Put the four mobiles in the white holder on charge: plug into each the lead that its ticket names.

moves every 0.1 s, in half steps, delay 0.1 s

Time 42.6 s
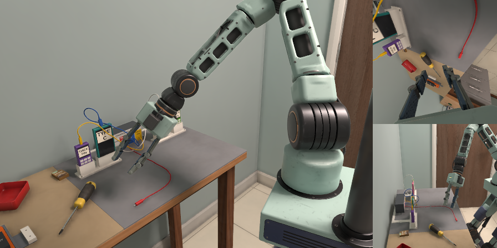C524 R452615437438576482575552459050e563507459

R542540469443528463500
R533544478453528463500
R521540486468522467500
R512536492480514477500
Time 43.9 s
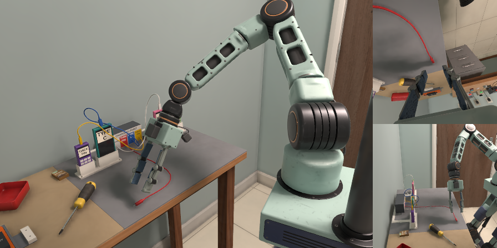C524 R461629431457581461568500426050e564526475

R494528498500492500500e485532519
R494536498500492500500
R496538499500492500500
R496536499500494500490
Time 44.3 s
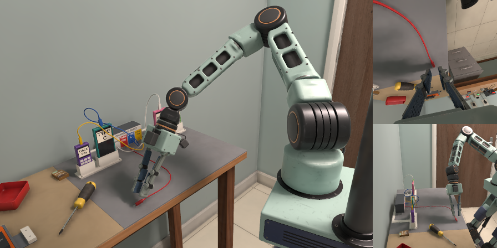C524 R460636430460581458572500431023e561532479

R498526499
R498516499
R500506500
hold
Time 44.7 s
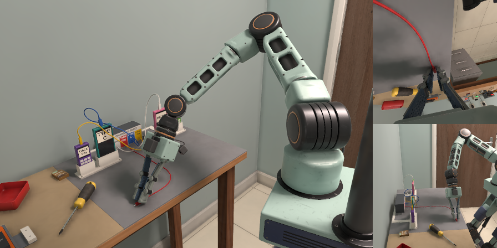C524 R460641430460581457573500432013e558536481

hold
R500500500500500500487
hold
hold
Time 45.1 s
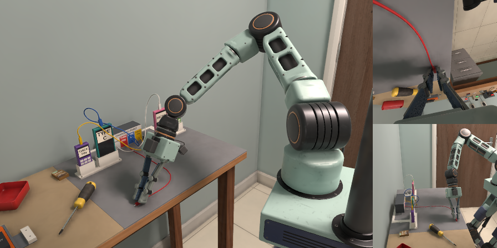C524 R460641430460581457573500432009e558536481

hold
hold
hold
hold
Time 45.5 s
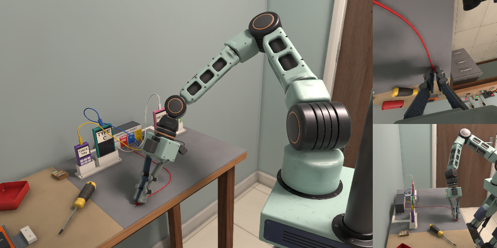C524 R460641430460581457573500432008e558536481

hold
R502486501
R503470505502498501500
R508450519507496508500
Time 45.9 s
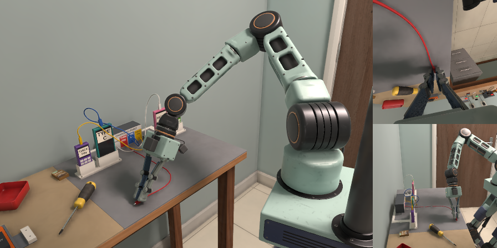C524 R460639430460581457573500432007e558535480

R515434535510492516500e571484495
R527424557520484526500e602492494
R533424577533476536500e623500490
R538426594543472542500e632504482
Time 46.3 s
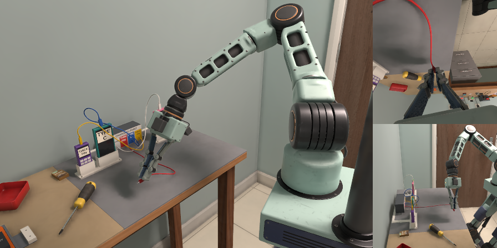C524 R464624440452580464578519440007e572531478

R541432603552472541500e629510475
R541438609560474537500e617512468
R540444613566474532500e605514464
R538450617570476525500
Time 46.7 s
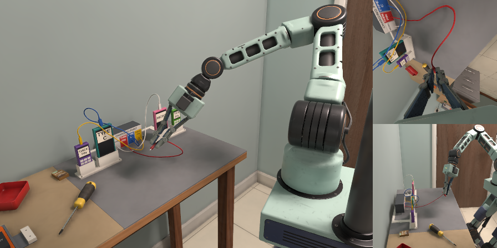C524 R474609465434574486575563479007e605533471

R537454621570478517500
R534458621572480509500e546492465
R533460623574482503500e530482465
R527466624575484496500e509466469
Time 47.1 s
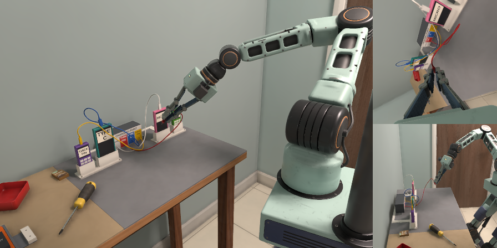C524 R481600488428569510569569522007e615533465

R525470627574486490500e488454473
R519478627570488482500e468446480
R515484629568490475500e452452493
R506496627562492470500e444470512
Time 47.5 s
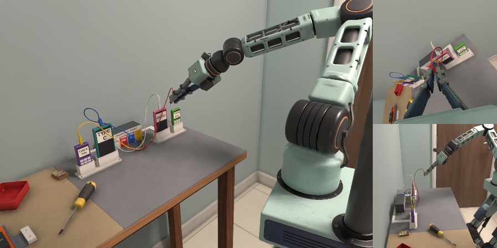C524 R486594516432563538570539560007e614526460

R499508617552496473500
R494528597537498479500
R492544575521500486500
R492550545509500495500
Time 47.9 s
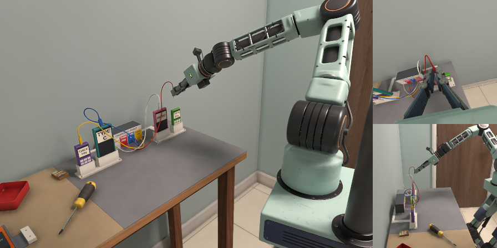C524 R486598541442559557571502571007e602527468

R498548519
R500534503500502500500
R501520498
hold
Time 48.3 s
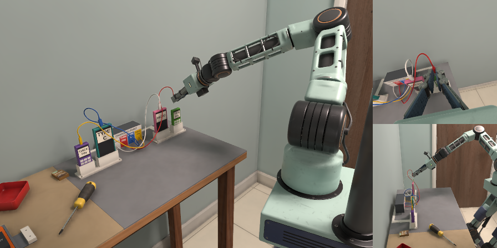C524 R486606543443558558571500570007e603534473

R500504500
hold
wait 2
R502500501
R502504501
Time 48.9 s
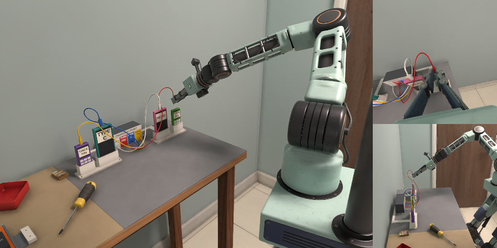C524 R486606543443558558571500570007e602535473

R504508501501500498500
R506510502
R505512504
R503512502
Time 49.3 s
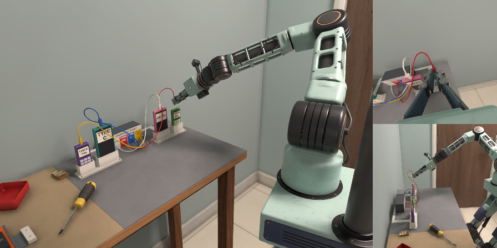C524 R487608544443558558571499570007e603536474

R502512501501500498500
R502512501
R500512500
R500510500
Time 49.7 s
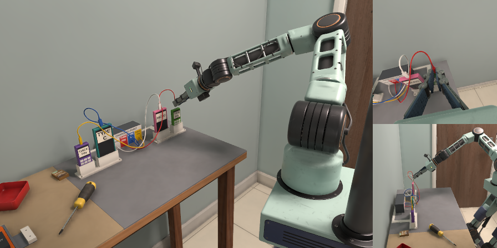C524 R487610544444559558571498570007e603539475

hold
R500506500
hold
hold
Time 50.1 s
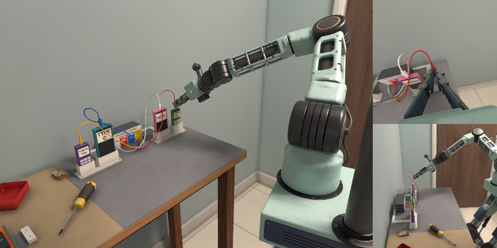C524 R487611544443558559571498570007e604539475

R500512500498500499500
R500520500497500498500
R500526500
R500532500
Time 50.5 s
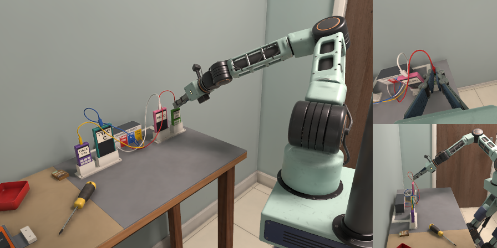C524 R487612544443558559571498570007e604540475

R499528502497500498500
R500532500
R500534500
hold
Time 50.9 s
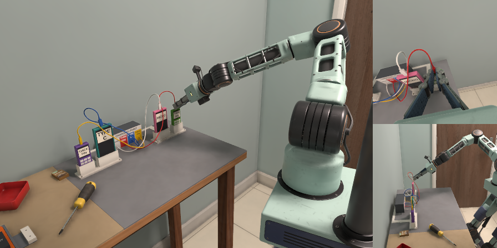C524 R487613544443557559571498571007e605543476

R499526502
R499516502492500497500
R499508502494500498500
R499500502
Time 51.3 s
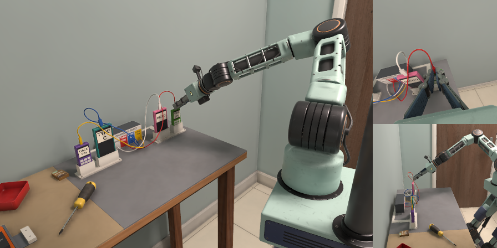C524 R487613544443558558571498571007e604542476

R500498500498500499500
R500496500
hold
hold
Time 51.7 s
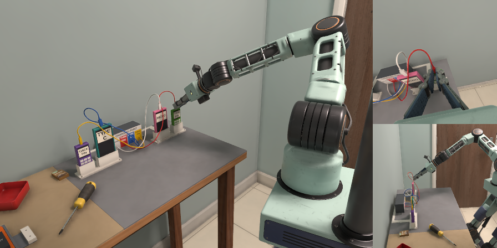C524 R487612544444559558571499571007e603540475

hold
R500502500
R500506500500500500520
hold
hold
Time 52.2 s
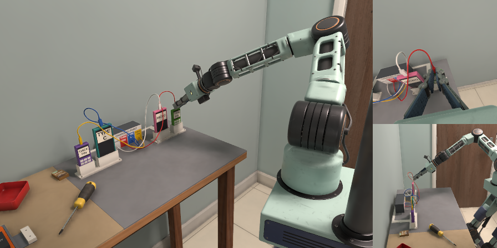C524 R487613544444559558571498571008e603540476

hold
hold
hold
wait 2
R513496487
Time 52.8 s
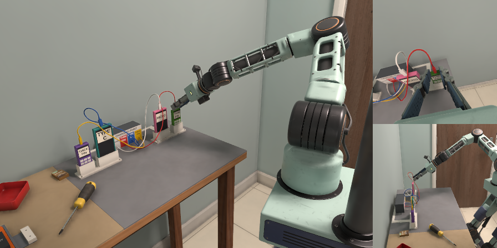C524 R487613544444559558571499571028e603540476

R528488471
R548474452
R562462437498500499532
R570450431492500494500
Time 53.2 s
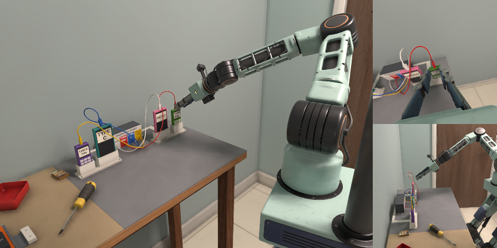C524 R495609536444559558571499571028e613534467

R569444432487500487540
R553450445487500487540
R538458461489500489540e465404406
R527466473489500489540e498464448
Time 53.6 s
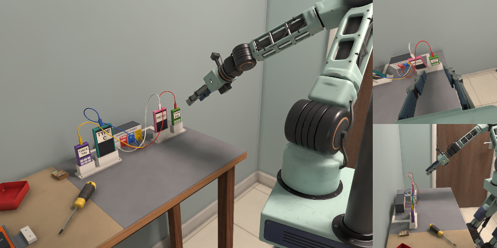C524 R507599524448566554571499570063e611512448

R519474482490500490540e516496477
R511482486492498494540e516504490
R503492492497498498533e508502496
hold
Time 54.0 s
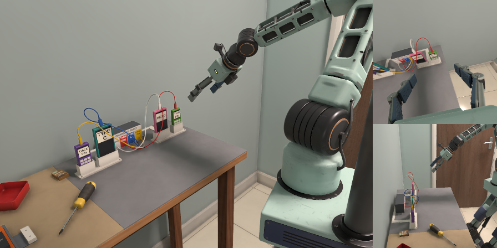C524 R512593519453574549571499571126e612508440

hold
hold
hold
hold
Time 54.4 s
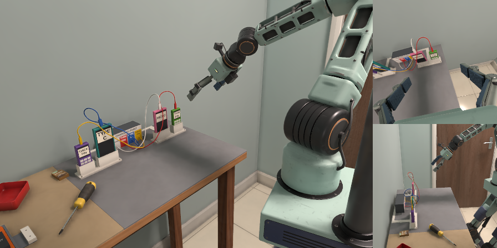C524 R512593519453574549571499571138e612508440

hold
hold
hold
hold
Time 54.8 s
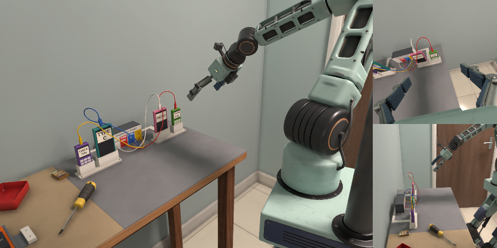C524 R512593519453574549571499571138e612508440

hold
hold
hold
hold
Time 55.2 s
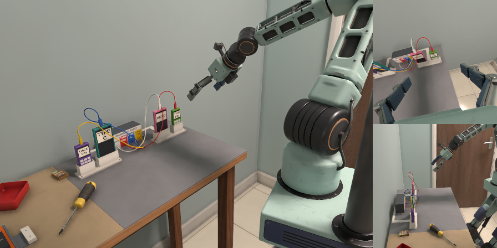C524 R512593519453574549571499571138e612508440

done
